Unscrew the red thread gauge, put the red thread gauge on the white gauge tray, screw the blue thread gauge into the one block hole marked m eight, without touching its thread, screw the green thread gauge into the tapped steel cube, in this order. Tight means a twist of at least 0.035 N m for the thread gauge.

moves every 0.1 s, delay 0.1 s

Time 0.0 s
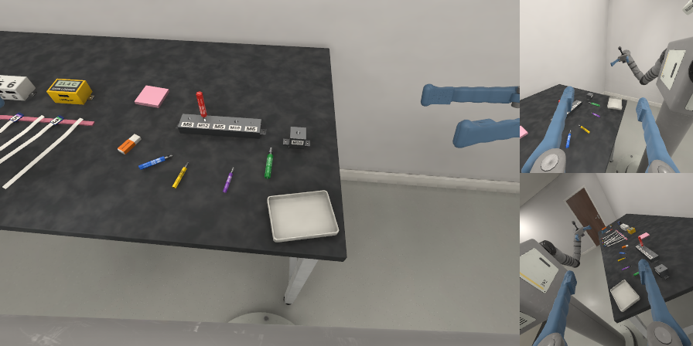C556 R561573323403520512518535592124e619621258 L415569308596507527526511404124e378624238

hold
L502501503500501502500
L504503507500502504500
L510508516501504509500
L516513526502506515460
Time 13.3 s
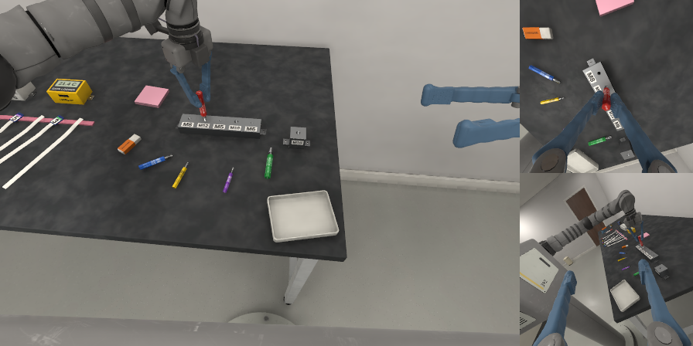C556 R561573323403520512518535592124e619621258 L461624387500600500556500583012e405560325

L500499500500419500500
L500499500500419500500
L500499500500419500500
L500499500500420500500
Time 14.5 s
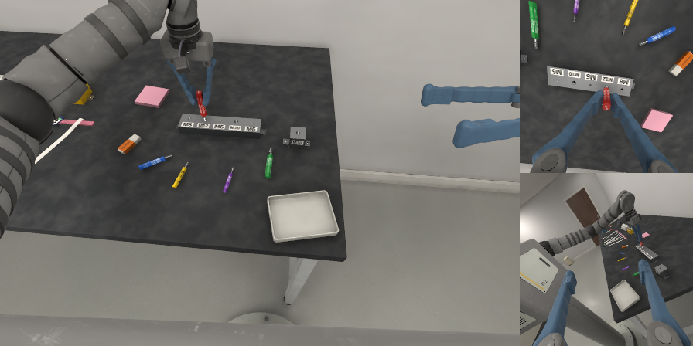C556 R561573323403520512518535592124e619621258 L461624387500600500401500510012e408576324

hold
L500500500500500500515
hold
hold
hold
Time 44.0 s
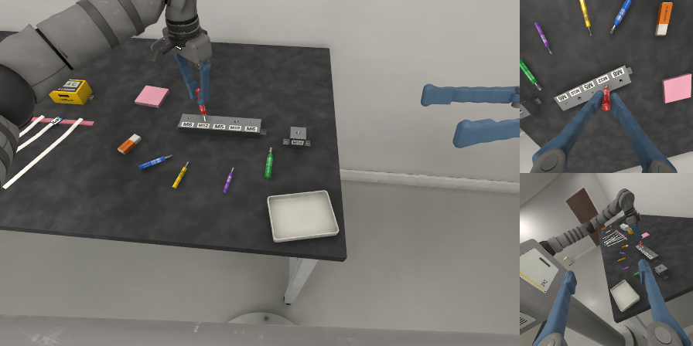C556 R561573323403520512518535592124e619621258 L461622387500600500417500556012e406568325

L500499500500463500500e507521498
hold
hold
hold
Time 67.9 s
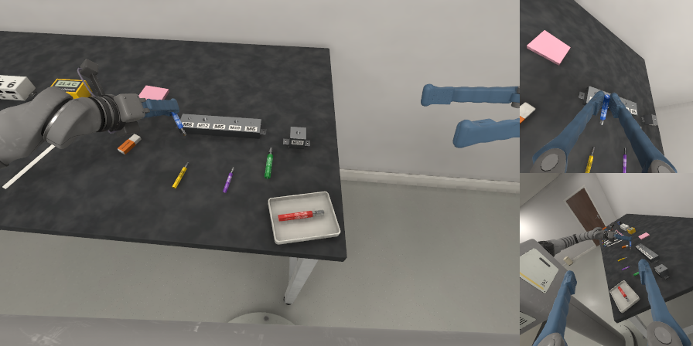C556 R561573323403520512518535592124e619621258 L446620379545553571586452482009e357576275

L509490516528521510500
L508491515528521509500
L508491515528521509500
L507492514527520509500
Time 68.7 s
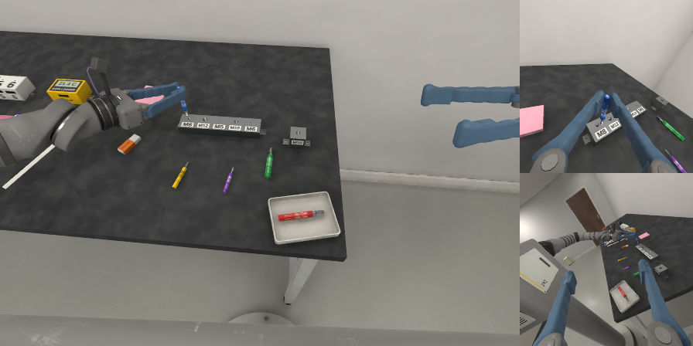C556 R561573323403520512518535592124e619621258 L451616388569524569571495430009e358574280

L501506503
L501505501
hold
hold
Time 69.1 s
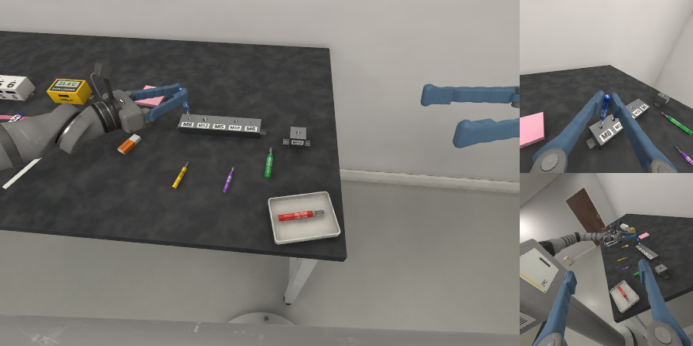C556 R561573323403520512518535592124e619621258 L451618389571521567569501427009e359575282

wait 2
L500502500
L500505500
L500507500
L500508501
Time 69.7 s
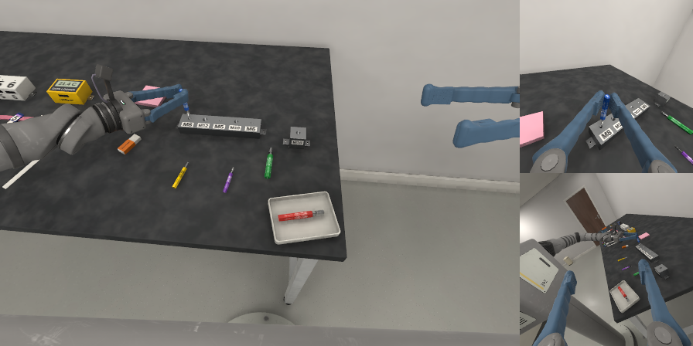C556 R561573323403520512518535592124e619621258 L451619389571521567569501427009e359575282

L499507501
L499506501
L499505500
L500503500500501500500
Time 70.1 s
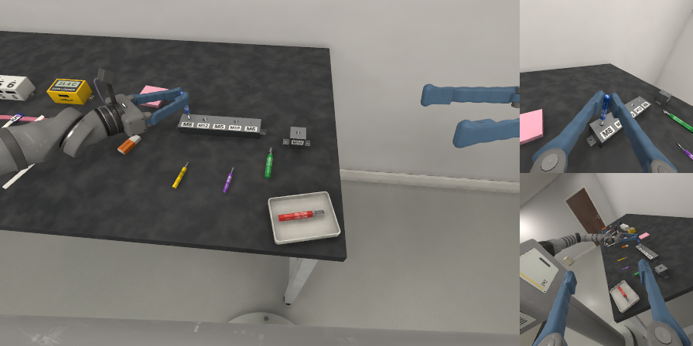C556 R561573323403520512518535592124e619621258 L451621389571521567569501427009e360577282

L501502500500504500500
L500500500500509500500
L501501500500515500500
L500501500500520500500e513469531
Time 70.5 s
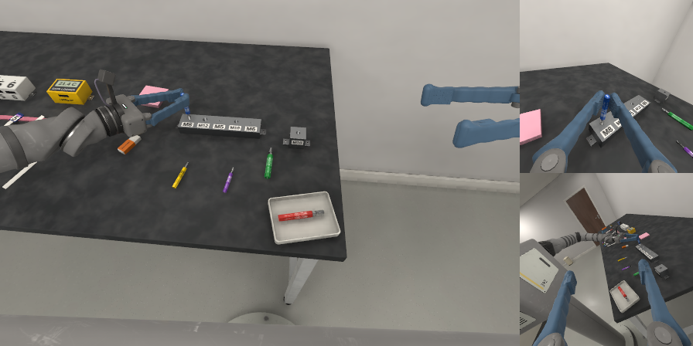C556 R561573323403520512518535592124e619621258 L452622389574521564566500425009e360574284

L500501499500523500500e518473534
L500501499500524501500e522481535
L500501499501525501500
L500501499501525501500
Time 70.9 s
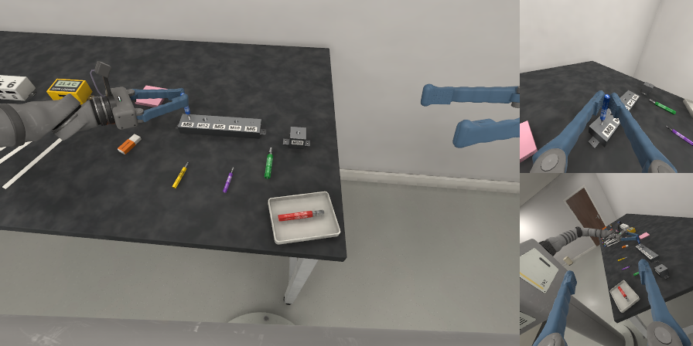C556 R561573323403520512518535592124e619621258 L452622389587520545546499411009e365565294

L500501499501525501500
L500500499501525501500
L500500500501525500500
L500500500501524500500
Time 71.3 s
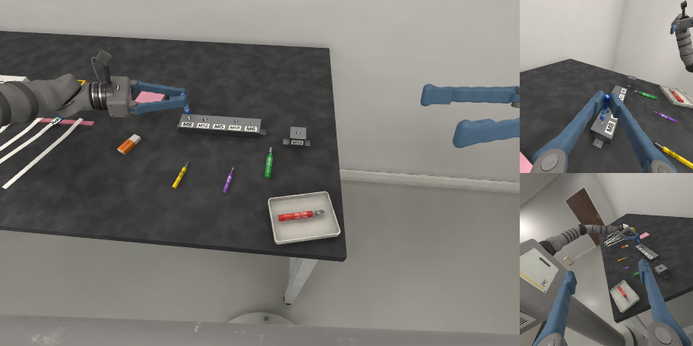C556 R561573323403520512518535592124e619621258 L452622388596521519519500402009e375566306

L500500500501521500500
L500500500501516500500
L500499500501510500500
L500497500
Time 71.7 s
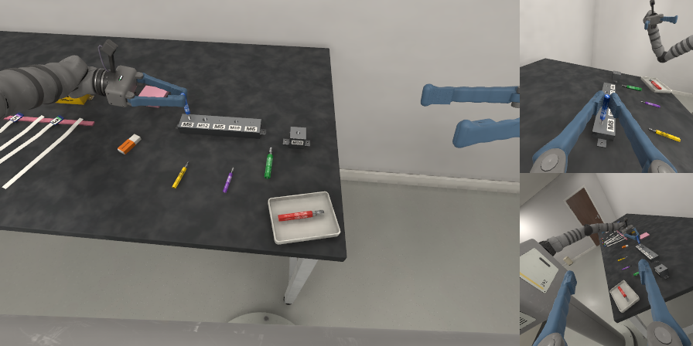C556 R561573323403520512518535592124e619621258 L452622388598521494494499400009e390572316

hold
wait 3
L500497500501500499531
hold
hold
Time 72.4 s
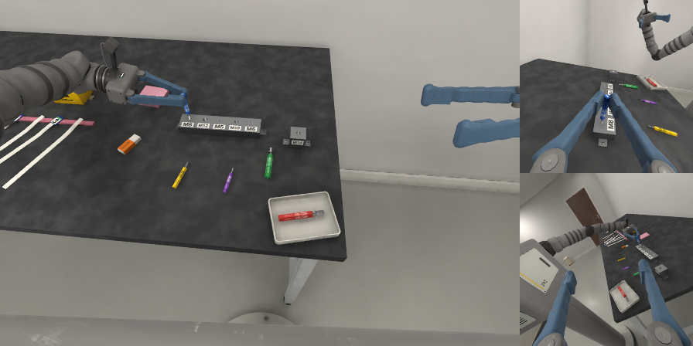C556 R561573323403520512518535592124e619621258 L452622388597521490490500400009e394574318

hold
L499502499
hold
L500501500500499501500
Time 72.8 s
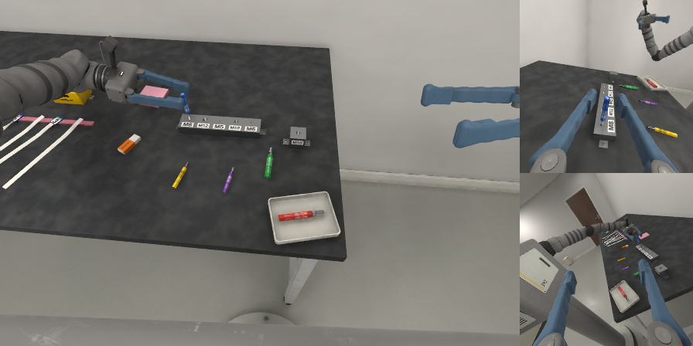C556 R561573323403520512518535592124e619621258 L452621388597521491490501400040e394573318

L500501500499497501500
L500500501499491503500
L500500501499485504500
L500500501499478506500
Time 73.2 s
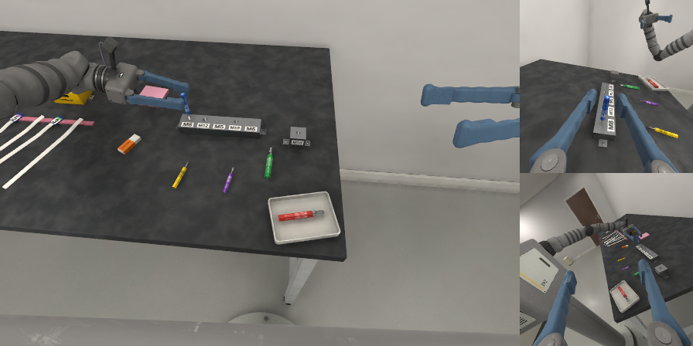C556 R561573323403520512518535592124e619621258 L452621388597522494493500400040e391572317

L499502500499473508500
L499502500499469510500
L498502500498468510500
L498501500497467510500e467467465
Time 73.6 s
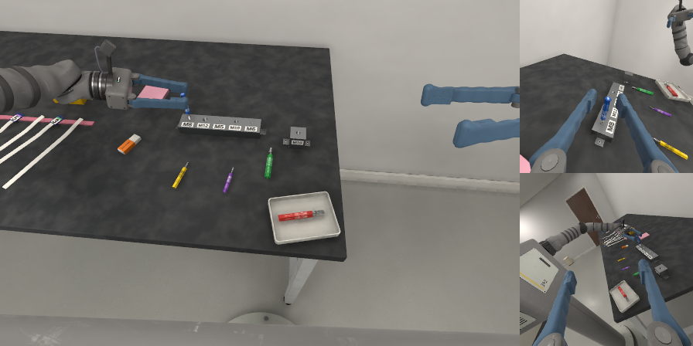C556 R561573323403519512518535592124e619621258 L452621389594529519520499402040e375561306

L498501500496467510500e476470472
L498501500494467510500e482477477
L497503500493467510500
L497504499491467510500e486515480
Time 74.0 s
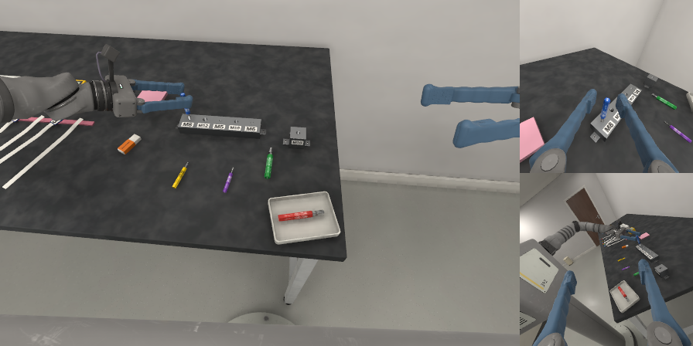C556 R561573323403519512518535592124e619621258 L452621390578539549554500416040e366552296

L497504499490468510500
L497504497489468509500
L496502498488468508500
L496501500488467507500
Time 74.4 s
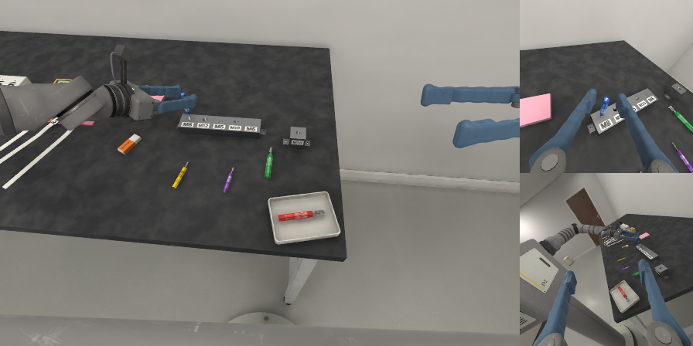C556 R561573323403519512518535592124e619621258 L452622389552552568579499439040e362558291

L496500501488467506500
L497501501487468505500e529487537
L497500500485468504500e534480540
L498500500483469503500e538476541
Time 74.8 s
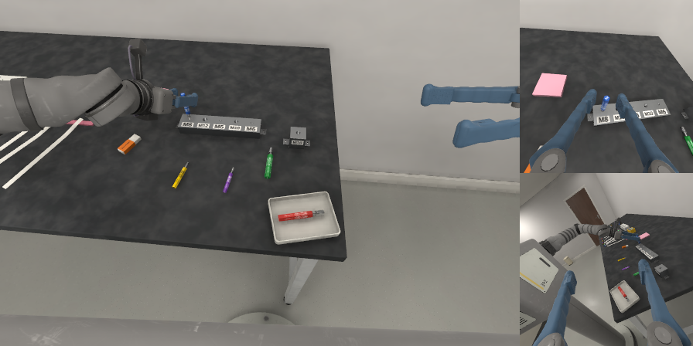C556 R561573323403520512518535592124e619621258 L451622389523564573595499470040e367559298

L498501500481470503500
L498501500480471501500
L499502499478473500500
L499501498476476498500
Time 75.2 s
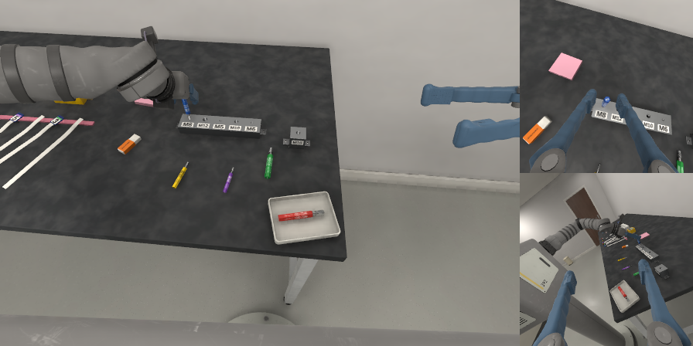C556 R561573323403520512518535592124e619621258 L450623389499578563600499503040e379553310

L500501498474480496500
L500501498472485495500
L501501498470492493500
L502501498471499493500
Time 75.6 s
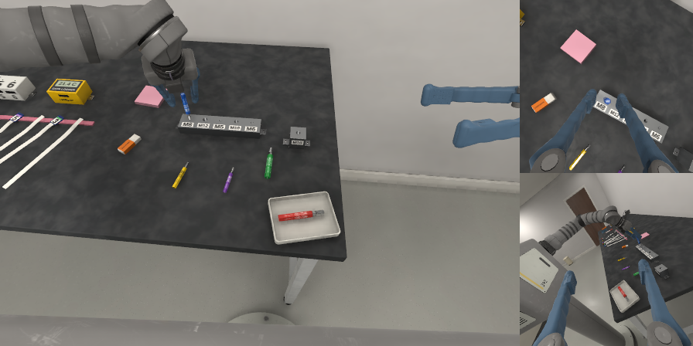C556 R561573323403520512518535592124e619621258 L450623389490592538596500527040e389549317

L502501498473504493500
L502500499478507493500
L502499499484507495500
L501499500491506496500
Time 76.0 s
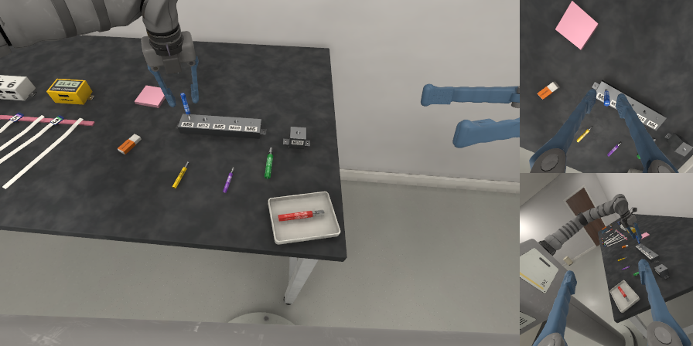C556 R561573323403520512518535592124e619621258 L450624388497600508597501526040e396549321

hold
L500500500
hold
hold
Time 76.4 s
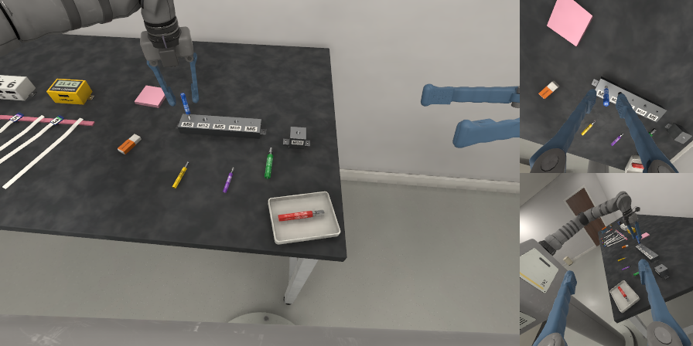C556 R561573323403520512518535592124e619621258 L450624388500600500598499520040e399549323

L500501500500492501491
L500501500499484501483
L500501500499478500500
L499500500500476500460
L499500500500482500500
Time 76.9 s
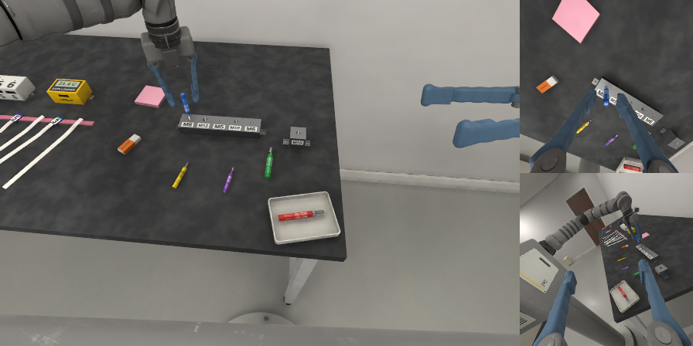C556 R561573323403520512518535592124e619621258 L450624388500600500594500533040e399549323

hold
hold
L500500500500503500500
L500500500500522500500
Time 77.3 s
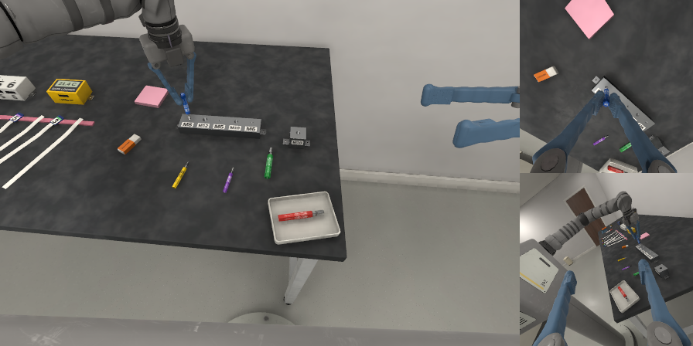C556 R561573323403520512518535592124e619621258 L450624388500600500588500547009e399550323

L500500500500544500500
L500500500500561500500
L500500500500570500500
L500500500500572500500
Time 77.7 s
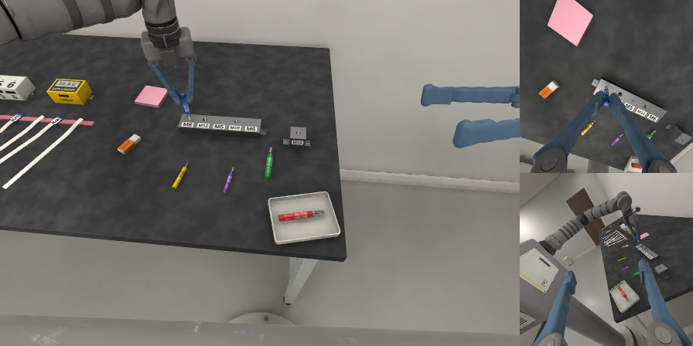C556 R561573323403520512518535592124e619621258 L450624388500600500599500512009e399548323

L500500500500573500500
L500500500500573500500
L500500500500574500500
L499500500500574500500
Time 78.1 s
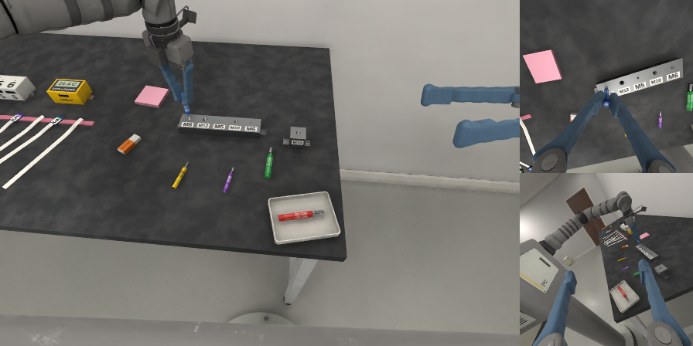C556 R561573323403520512518535592124e619621258 L450624388500600500578500437009e400546323

L499500500500574500500
L499500500500574500500
L499500500500574500500
L500500500500573500500
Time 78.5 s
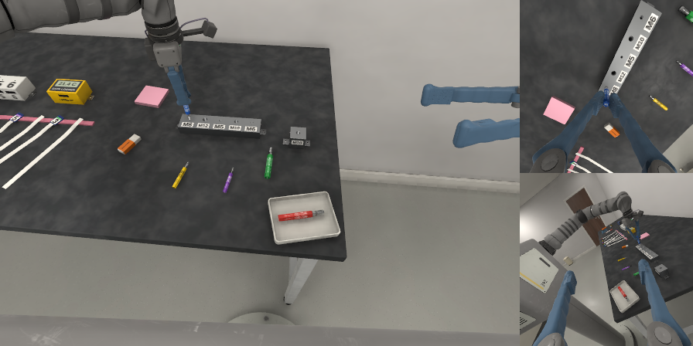C556 R561573323403520512518535592124e619621258 L450624388500600500507500400009e400544323

L500500500500573500500
L499500500500574500500
L499500500500574500500
L499500500500574500500
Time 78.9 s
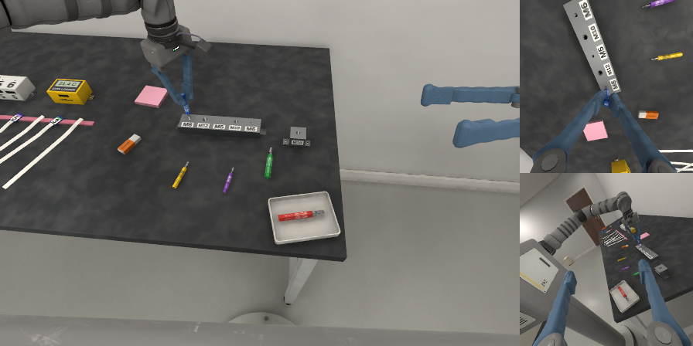C556 R561573323403520512518535592124e619621258 L450624388500600500433500426009e401542323

L500500500500570500514
L500500500500551500500
hold
L500500500500512500500
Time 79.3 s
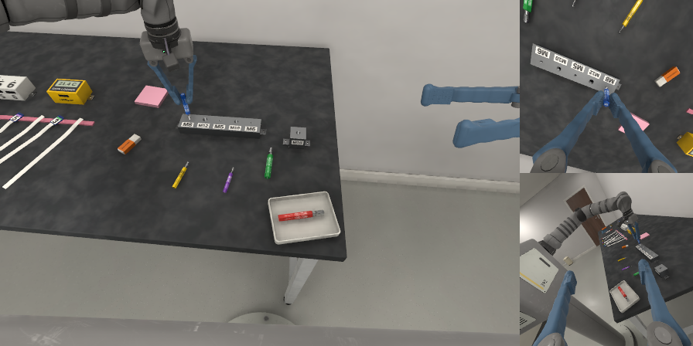C556 R561573323403520512518535592124e619621258 L450624388501600500400501492010e401540323

hold
L500500500
L500500500500496500500
L500500500500475500500
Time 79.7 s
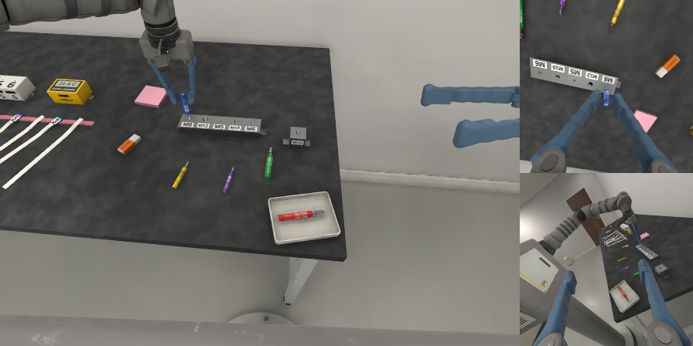C556 R561573323403520512518535592124e619621258 L450624388501600500400501503023e401540323

L500500500500451500500
L500500500500432500500
L500500500500423500500
L500500500500420500500
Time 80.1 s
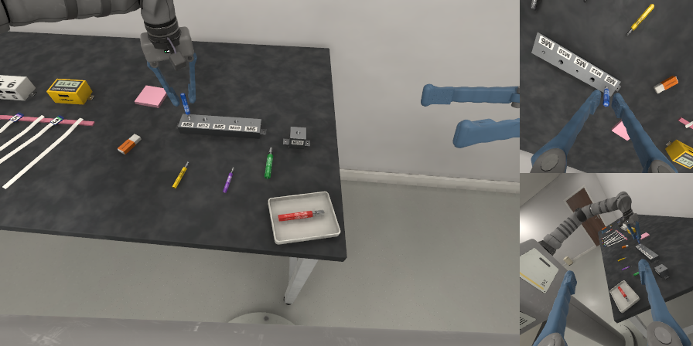C556 R561573323403520512518535592124e619621258 L450624388500600500407500463023e401541323

L500500500500419500500
L500500500500419500500
L500501500500419500500
L500500501500419500500
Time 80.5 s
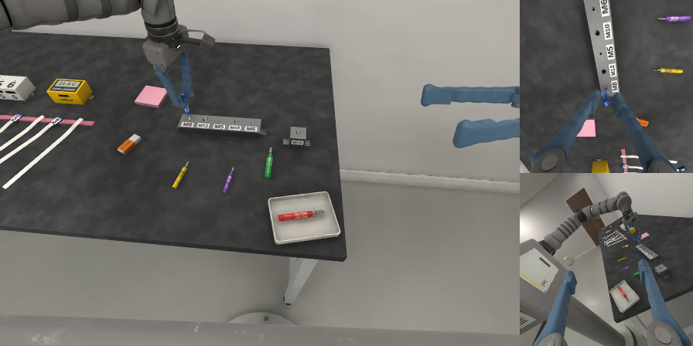C556 R561573323403520512518535592124e619621258 L450624388500600500470500404023e400543323

L500500500500419500500
L500500500500419500500
L500500500500419500500
L500500500500419500500
